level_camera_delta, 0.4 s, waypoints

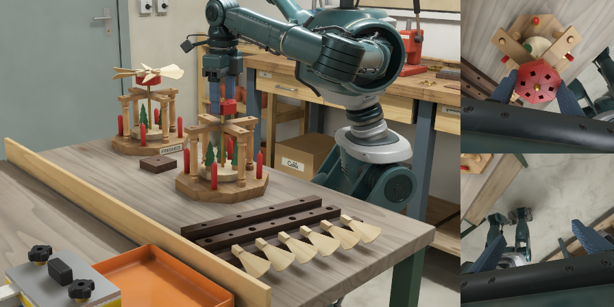R -6 140 1840, 0 100 0, -17 0 99, 110. L -16 300 1247, 0 100 0, 44 0 90, 61. Base. Camera 500, 0 32 95, 100 -1 0

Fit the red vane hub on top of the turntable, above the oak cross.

R500500500 L500501500500500500513 B500500500
